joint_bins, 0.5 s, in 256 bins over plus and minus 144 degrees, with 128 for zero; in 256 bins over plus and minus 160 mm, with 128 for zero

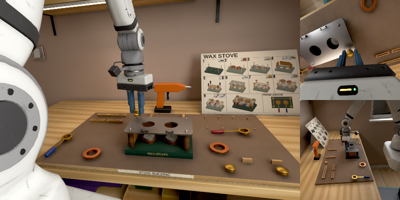R joints -4 25 119 1 35 -167, 508 35 118, 0 1 -100, 15 99 0, 24. Torso joints 587. Base. Camera -13 -204 329, 90 33 -30, 32 -94 -6

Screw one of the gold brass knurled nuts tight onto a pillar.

128 129 129 127 127 130 0 128 128 128 128
